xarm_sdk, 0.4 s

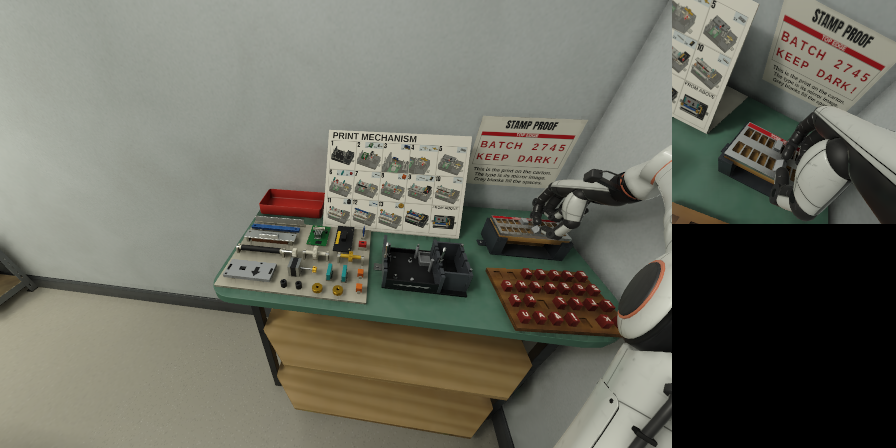R 731 -188 81, -3 21 -98, 99 14 0, 4, tips 25 47 154, 26 84 156, 9 61 100, -14 57 90, -30 56 80. Base. Camera 25 179 535, 77 22 -60, 28 -96 0
arm.set_servo_cartesian([730.5, -188.3, 81.4, 179.9, -12.2, 98.1])
arm.set_gripper_position(27)
arm.move_thumb(24.5, 47.0, 154.3)
arm.move_index(25.9, 83.9, 156.4)
arm.move_middle(8.8, 61.5, 100.5)
arm.move_ring(-13.9, 57.0, 89.7)
arm.move_little(-29.7, 56.0, 80.5)
base.move(0.0, 0.0, 0.0)

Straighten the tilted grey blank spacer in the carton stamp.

arm.set_servo_cartesian([731.0, -189.1, 88.4, 179.8, -1.9, 98.1])
arm.set_gripper_position(0)
arm.move_thumb(25.4, 53.1, 153.1)
arm.move_index(26.7, 78.6, 154.4)
arm.move_middle(8.9, 61.5, 93.1)
arm.move_ring(-13.8, 58.0, 82.9)
arm.move_little(-29.7, 57.9, 75.0)
